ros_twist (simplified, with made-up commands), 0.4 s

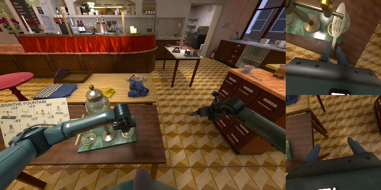R 531 -349 997, 58 5 -81, 9 -100 0, 89. L 460 97 947, 29 6 -95, 20 -98 0, 22. Base. Head 0 36. Camera 117 0 1439, 81 0 -59, 0 -100 0

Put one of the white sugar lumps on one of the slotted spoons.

right_twist: {linear: {x: 0.000, y: 0.000, z: 0.000}, angular: {x: 0.00, y: 0.00, z: 0.00}}
right_gripper: {position: 0.089}
left_twist: {linear: {x: -0.013, y: -0.004, z: 0.021}, angular: {x: 0.00, y: 0.00, z: 0.00}}
left_gripper: {position: 0.022}
cmd_vel: {linear: {x: 0.000, y: 0.000}, angular: {z: 0.000}}
head: {pan: 0.00, tilt: 0.00}
